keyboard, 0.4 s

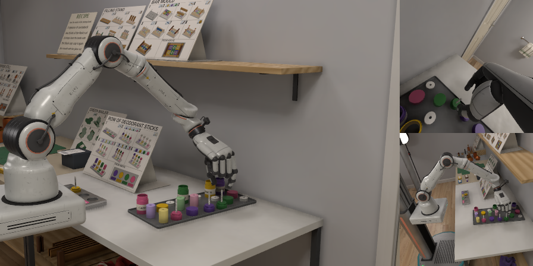R 85 518 1754, 8 99 6, 79 -3 -61, 28, tips 21 32 176, 21 101 178, 9 62 105, -14 57 94, -30 56 84. Base. Camera 626, 0 19 98, 100 -1 0

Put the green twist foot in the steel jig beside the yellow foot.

> f33 s1 x1
